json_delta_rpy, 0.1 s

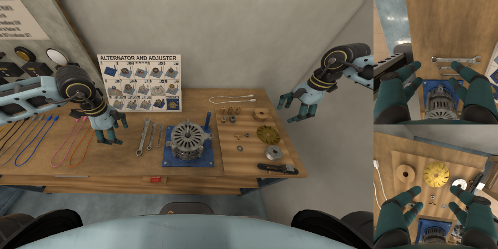R 471 -416 177, 0 2 -100, -98 -19 0, 53, tips 19 -35 131, 19 35 131, -19 35 131, -19 -34 131. L 379 258 164, 1 0 -100, 100 0 1, 55, tips 19 35 132, 19 -36 131, -19 -35 131, -19 35 131. Base. Head 0 54. Camera 126 -1 577, 58 0 -81, 0 -100 0

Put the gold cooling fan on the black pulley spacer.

{"right": {"position": {"x": -0.1, "y": 0.5, "z": -16.9}}}
